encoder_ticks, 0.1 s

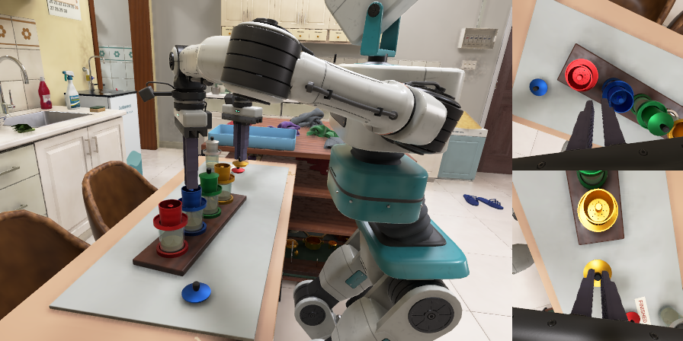R joints 110 55 -106 117 -80 85 0, 400 -233 138, 0 0 -100, 87 -50 0, 12. L joints 107 29 -99 93 -75 88 -93, 477 116 174, 0 -1 -100, 42 -91 1, 14. Torso joints 282. Base. Camera 300 789 439, 4 -95 -32, -100 -6 4
3303,2672,838,3383,1143,3014,2049,12,3267,2378,917,3102,1193,3050,993,14,282,0,0,2048

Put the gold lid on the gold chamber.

3343,2626,851,3349,1195,3040,2059,9,3273,2480,912,3173,1184,3060,964,33,282,0,0,2048
